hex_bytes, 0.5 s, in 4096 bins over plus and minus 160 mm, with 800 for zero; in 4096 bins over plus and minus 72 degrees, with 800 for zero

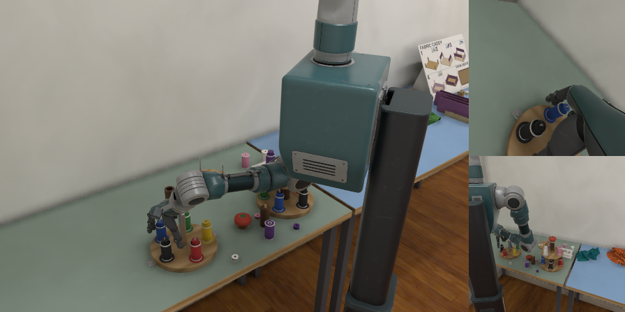R -197 787 934, 0 100 -1, -77 0 63, 96, tips 15 -11 123, 23 103 125, 6 106 126, -10 41 66, -21 39 59. Base. Camera 885, 0 50 87, 100 1 0

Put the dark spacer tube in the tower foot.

53D78646F7FB7FB71D6BE8028FE7FA80B6F37F67FF7027FD800800800800800800800800800
